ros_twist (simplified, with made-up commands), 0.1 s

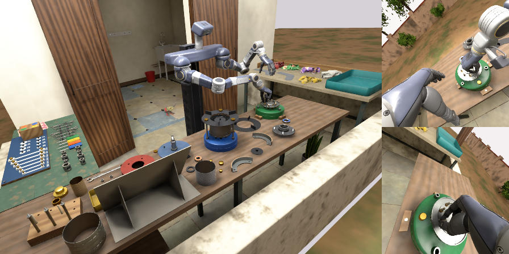R 468 291 108, -3 0 -100, 50 87 -1, 0, tips 16 37 125, 16 54 126, 7 44 67, -10 41 60, -21 40 54. L 372 411 292, -1 0 -100, -100 9 0, 96, tips 15 12 123, 21 -106 124, 4 -106 125, -13 -107 122, -28 -104 102. Base. Camera 1438 -1113 782, -73 50 -47, 60 79 -9

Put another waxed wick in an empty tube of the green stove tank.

right_twist: {linear: {x: 0.000, y: 0.000, z: 0.000}, angular: {x: 0.00, y: 0.00, z: 0.00}}
right_gripper: {position: 0.001}
right_thumb: {thumb_x: -0.004, thumb_y: -0.016, thumb_z: 0.001}
right_index: {index_x: -0.001, index_y: 0.014, index_z: 0.000}
right_middle: {middle_x: 0.000, middle_y: 0.000, middle_z: 0.000}
right_ring: {ring_x: 0.000, ring_y: 0.000, ring_z: 0.000}
right_little: {little_x: 0.000, little_y: 0.000, little_z: 0.000}
left_twist: {linear: {x: 0.000, y: 0.000, z: 0.000}, angular: {x: 0.00, y: 0.00, z: 0.00}}
left_gripper: {position: 0.096}
left_thumb: {thumb_x: 0.000, thumb_y: 0.000, thumb_z: 0.000}
left_index: {index_x: 0.000, index_y: 0.000, index_z: 0.000}
left_middle: {middle_x: 0.000, middle_y: 0.000, middle_z: 0.000}
left_ring: {ring_x: 0.000, ring_y: 0.000, ring_z: 0.000}
left_little: {little_x: 0.000, little_y: 0.000, little_z: 0.000}
cmd_vel: {linear: {x: 0.000, y: 0.000}, angular: {z: 0.00}}
